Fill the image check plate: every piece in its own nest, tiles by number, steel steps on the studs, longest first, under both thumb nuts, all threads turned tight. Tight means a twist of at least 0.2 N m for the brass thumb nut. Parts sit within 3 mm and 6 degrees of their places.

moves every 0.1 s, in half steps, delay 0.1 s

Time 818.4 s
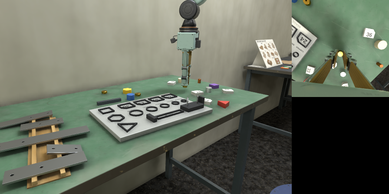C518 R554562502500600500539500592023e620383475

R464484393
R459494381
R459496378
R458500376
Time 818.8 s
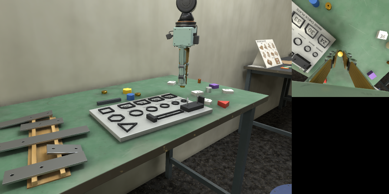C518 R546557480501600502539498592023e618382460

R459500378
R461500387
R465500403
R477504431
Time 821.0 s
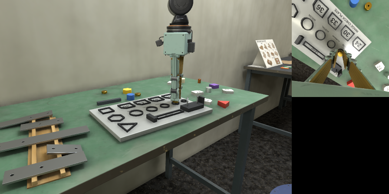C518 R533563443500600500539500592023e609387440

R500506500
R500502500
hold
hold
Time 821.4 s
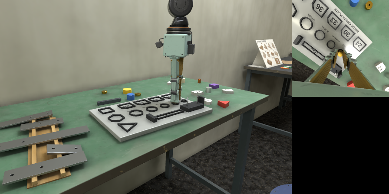C518 R533564443500600500539500592023e608388440

R500500500
hold
hold
R500500500500500500537
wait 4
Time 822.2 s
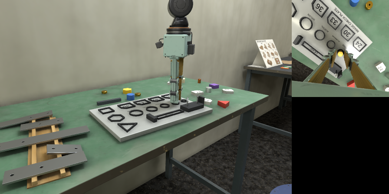C518 R533564443500600500539500592042e608388440

hold
R500498500
R500490500
R502478502
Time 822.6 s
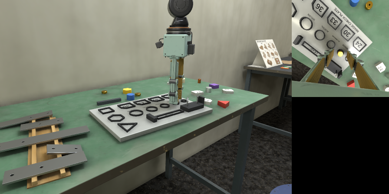C518 R533564443500600500539500592060e608388440

R507464507500502500500
R515458517500504500500
R532466541500510500500
R551480564500516500500
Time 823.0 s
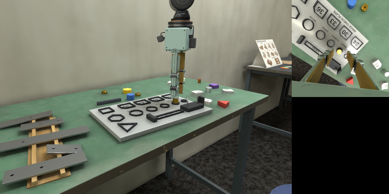C518 R535558445500600500540500592060e612384440

R568492583500522500500
R579496593500524500500
R584498600500524498500
R585500604501526496500
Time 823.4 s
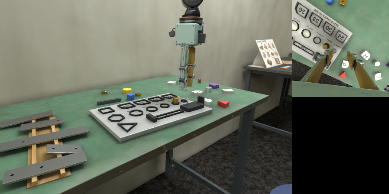C518 R549555461498600499553501585060e622377450

R587500606501526496500
R589500605504526497500
R589500605504526497500
R587500604503526495500
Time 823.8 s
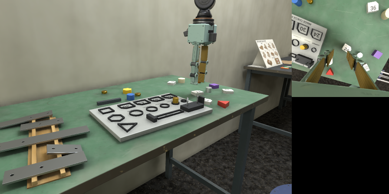C518 R567555483498600498568502573060e632372464

R587500608503526495500
R587502604503526495500
R581502597503526495500
R571502584503522495500
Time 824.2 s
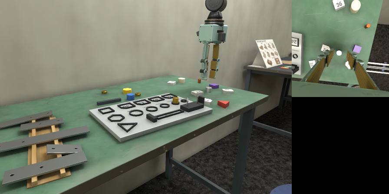C518 R586555506498600498581503558060e642370477

R551508564505516495500
R532516541505510495500
R516524519
R508526509
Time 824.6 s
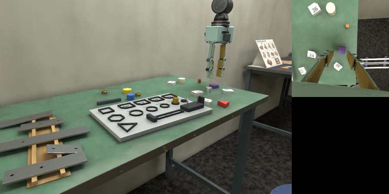C518 R597556520499600498588502548060e647370486

R501522504
R500512502
hold
hold
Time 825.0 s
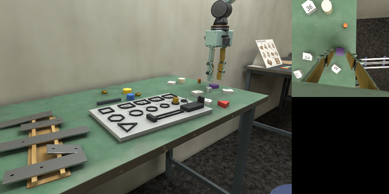C518 R598561521500600499588500547060e644372488

hold
R500506498500502500492
R500512498
R500524498
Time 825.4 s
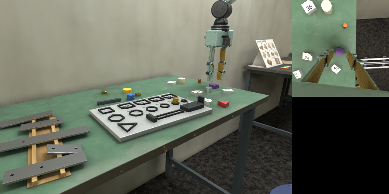C518 R599561521500600500588500547060e644373488

R500534498
R498534498
R500522498
R500510500
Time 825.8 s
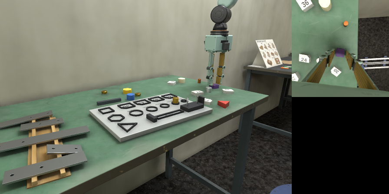C518 R598567520501600500588500547052e640376491

R500508500
hold
hold
hold
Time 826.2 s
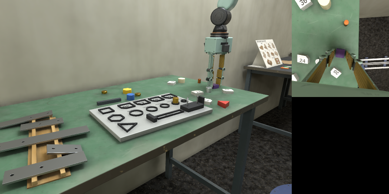C518 R598569520500600500588500547052e638377492

R500500500500500500473
hold
hold
hold
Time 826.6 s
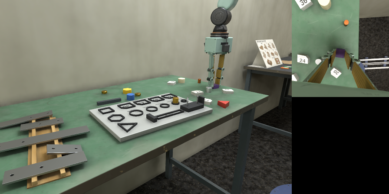C518 R598569520500600500588500547038e638377492

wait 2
R500498500
hold
R498486498
R493468495
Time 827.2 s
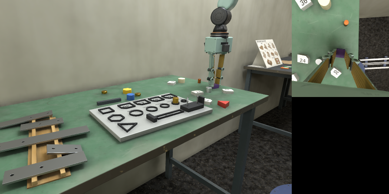C518 R598569520500600500588500547037e639377492

R479454484
R456452470
R434462451500498500500
R415478439
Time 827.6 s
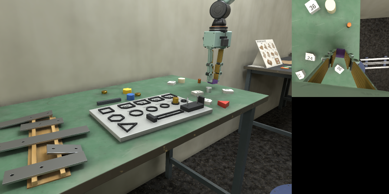C518 R594561517500600500589500546037e642373485

R403490429498496500500
R396496424
R394500422
R394502422497498505500
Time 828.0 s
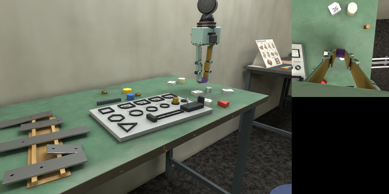C518 R574557502502600501588498548037e632375474

R393502420497496505500
R393500420
R391500421497496505500
R394502422
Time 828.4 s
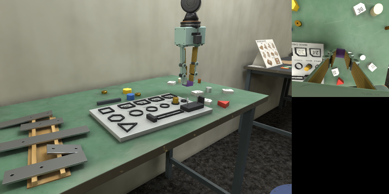C518 R551557486502600501587498550037e621380464

R391502421497498505500
R391502421497498505500
R394502422497496505500
R394504422
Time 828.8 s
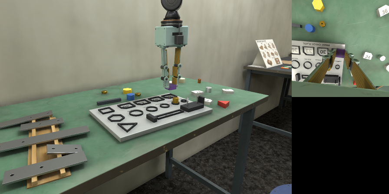C518 R528557469502600501586497551037e609389454

R392504423
R392502423499498506500
R392502423499496506500
R392502423
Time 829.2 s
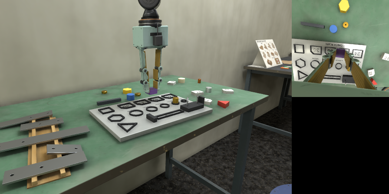C518 R506557452502600501585498553037e597400444

R392504423497496505500
R392504423
R397504428
R408504434499498506500
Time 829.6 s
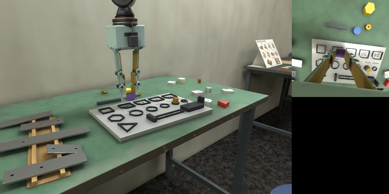C518 R483557435503600501584498555037e585415435

R427506449
R451508466
R472514483
R486520492497498505500
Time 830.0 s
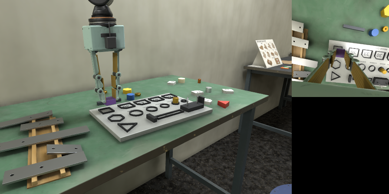C518 R468557424502600501583498555037e576429428

R494520499
R496514501
R498504500
R500502500
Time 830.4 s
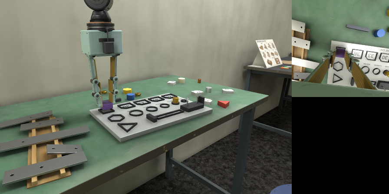C518 R466561423500600500583500556037e575432428

hold
hold
R500502500
R500504500
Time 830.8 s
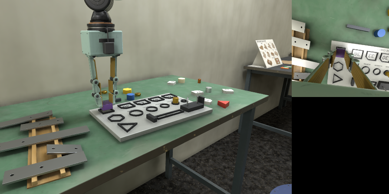C518 R466561423500600500583500556037e575431428

R500506500
R500508500
R498510500
R500512500
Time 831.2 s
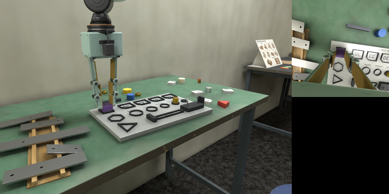C518 R466563423500600500583500556037e575432428

R500508502
R500506500
hold
hold
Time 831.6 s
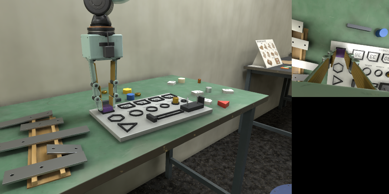C518 R466564423500600500583500556037e574433428

hold
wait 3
R502506500
hold
hold
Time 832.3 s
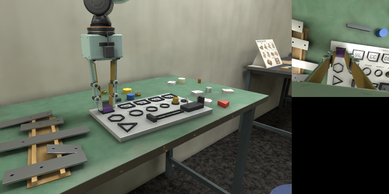C518 R466564423499600500583500556037e574433428

R502504502
R501504504
hold
hold
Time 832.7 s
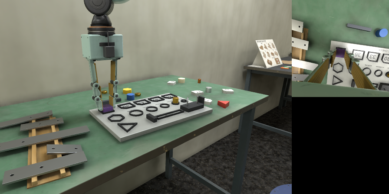C518 R466564423499600500583500556037e574433428

R498506502
hold
R496506501
hold
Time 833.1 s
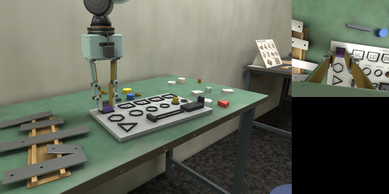C518 R466564423500600500583500556037e574433428

R496506499
hold
R498506500
R500504500
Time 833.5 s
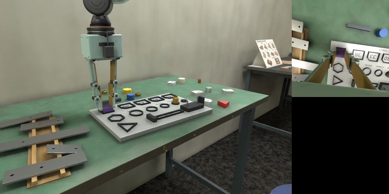C518 R466564423500600500583500556037e574433428

hold
R500504502
hold
hold
R500500500
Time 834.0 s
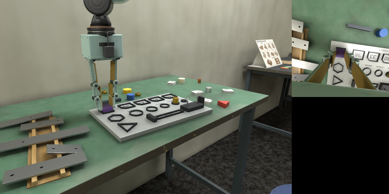C518 R466564423500600500583500556037e574433428

hold
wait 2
R500500500500500500521
hold
hold
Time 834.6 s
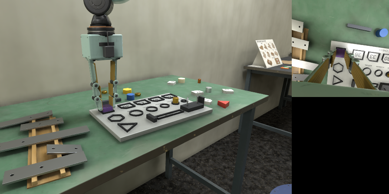C518 R466564423500600500583500556039e574433428

hold
hold
hold
R500498500
R500492500
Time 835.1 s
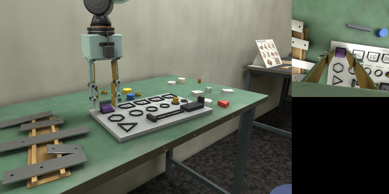C518 R466564423500600500583500556058e574433428

R501482506
R505468513
R512464530500496500500
R523472555500492498500
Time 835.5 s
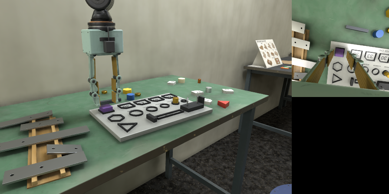C518 R466559425499600500583501556058e576430428

R531486580500488498500
R539494599500484498500
R544496606500484500500
R545496612500484500500
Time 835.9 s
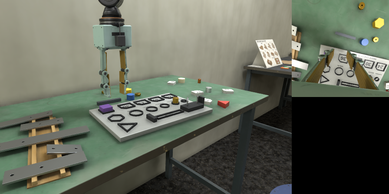C518 R473556442499600500576501564058e580423437

R545498610502482498500
R541500598502484498500
R533502577502488498500
R522502553502492498500
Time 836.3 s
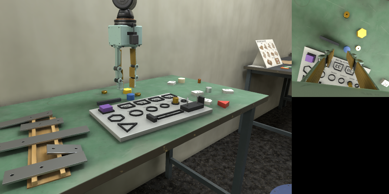C518 R483556464499600499568502573058e586415451

R512508530504496497500
R505516513
R501516506
R500512502
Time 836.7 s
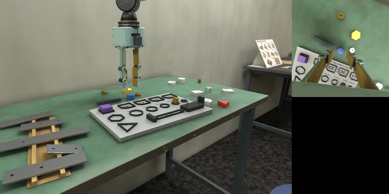C518 R485558470500600500566500575058e587414455

R500504500
R500502498
hold
hold
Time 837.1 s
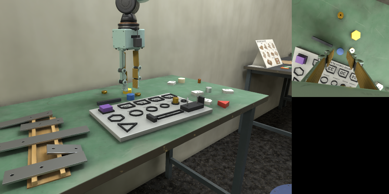C518 R485559470500600500566500575058e586415455

hold
R500506500500498500492
R500514500
R500528498
R500536498
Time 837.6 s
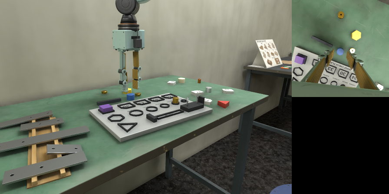C518 R485561470500600500566500576057e585416455

R502536498
R502526500
R500514500
R500508500
